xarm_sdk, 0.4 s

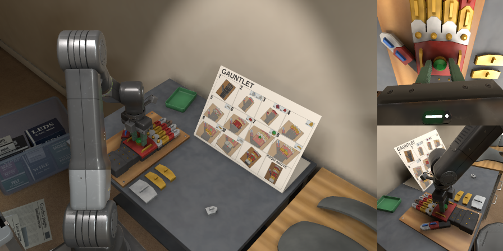R 418 289 57, 0 0 -100, 19 -98 0, 36. Base. Camera -113 -556 1057, 49 53 -69, 73 -68 0
arm.set_servo_cartesian([418.1, 289.1, 56.5, 180.0, 0.1, 11.0])
arm.set_gripper_position(277)
base.move(0.0, 0.0, 0.0)

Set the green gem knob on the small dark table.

arm.set_servo_cartesian([418.8, 289.3, 56.8, 179.8, 0.1, -40.7])
